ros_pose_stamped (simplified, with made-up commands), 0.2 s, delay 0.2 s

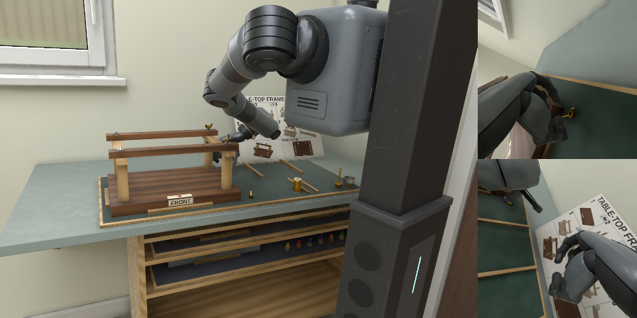R 519 -341 160, 0 0 -100, 82 57 0, 7, tips 17 30 108, 25 63 109, 6 44 75, -13 40 66. L 565 -3 44, -14 33 -93, -69 -71 -15, 14, tips 17 -25 108, 26 -67 109, 6 -44 75, -13 -40 67. Base. Camera -418 670 432, 76 -58 -29, -60 -80 4
right_pose: {position: {x: 0.5192, y: -0.3413, z: 0.1604}, orientation: {x: -0.466, y: -0.885, z: 0.001, w: 0.002}}
right_gripper: {position: 0.0068}
right_thumb: {thumb_x: 0.0172, thumb_y: 0.0302, thumb_z: 0.1080}
right_index: {index_x: 0.0254, index_y: 0.0627, index_z: 0.1092}
right_middle: {middle_x: 0.0056, middle_y: 0.0443, middle_z: 0.0746}
right_ring: {ring_x: -0.0131, ring_y: 0.0403, ring_z: 0.0664}
left_pose: {position: {x: 0.5650, y: -0.0026, z: 0.0445}, orientation: {x: -0.915, y: 0.358, z: 0.129, w: 0.132}}
left_gripper: {position: 0.0140}
left_thumb: {thumb_x: 0.0171, thumb_y: -0.0251, thumb_z: 0.1079}
left_index: {index_x: 0.0258, index_y: -0.0672, index_z: 0.1093}
left_middle: {middle_x: 0.0056, middle_y: -0.0439, middle_z: 0.0748}
left_ring: {ring_x: -0.0131, ring_y: -0.0400, ring_z: 0.0668}
base: {forward: 0.0000, left: 0.0000, turn_left: 0.000}

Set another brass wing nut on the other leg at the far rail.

right_pose: {position: {x: 0.5187, y: -0.3417, z: 0.1600}, orientation: {x: -0.467, y: -0.884, z: 0.001, w: 0.002}}
right_thumb: {thumb_x: 0.0171, thumb_y: 0.0302, thumb_z: 0.1080}
right_index: {index_x: 0.0251, index_y: 0.0628, index_z: 0.1091}
right_middle: {middle_x: 0.0056, middle_y: 0.0443, middle_z: 0.0738}
right_ring: {ring_x: -0.0131, ring_y: 0.0403, ring_z: 0.0665}
left_pose: {position: {x: 0.5649, y: -0.0025, z: 0.0342}, orientation: {x: -0.908, y: 0.377, z: 0.122, w: 0.134}}
left_gripper: {position: 0.0145}
left_thumb: {thumb_x: 0.0170, thumb_y: -0.0250, thumb_z: 0.1079}
left_index: {index_x: 0.0261, index_y: -0.0672, index_z: 0.1093}
left_middle: {middle_x: 0.0056, middle_y: -0.0439, middle_z: 0.0749}
base: {forward: 0.0001, left: 0.0000, turn_left: -0.001}
